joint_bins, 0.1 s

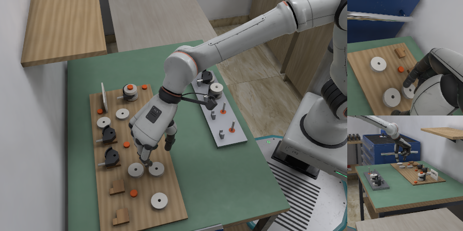R joints 50 17 99 23 46 -73, 528 -411 88, -2 1 -100, 98 -20 -3, 35, tips 21 28 176, 21 106 178, 9 62 105, -14 57 94, -30 56 85. Torso joints 384. Base. Camera 889 -112 827, -53 -36 -77, -55 84 -1

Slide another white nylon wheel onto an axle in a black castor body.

127 132 128 132 124 127 65 128 128 128 128 128 128 128 128 128 128 128 128 128 128 128 128 128 128 128
